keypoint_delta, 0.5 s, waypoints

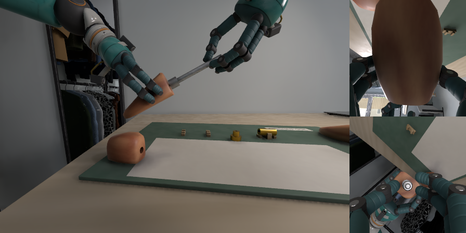R 86 -72 306, -59 74 32, 33 59 -74, 21, tips 0 -20 145, 12 19 146, -12 19 147. L -44 0 311, 72 69 -2, 3 0 100, 75, tips 0 47 145, 12 -46 146, -12 -43 146. Base. Head 0 10. Camera 144, 0 18 98, 100 0 0

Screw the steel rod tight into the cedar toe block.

R506512488481465514493486531t500500500i500501500m500500500 L500499500499500485500500514t500453486i500538491m500538489 B500500500 E500500
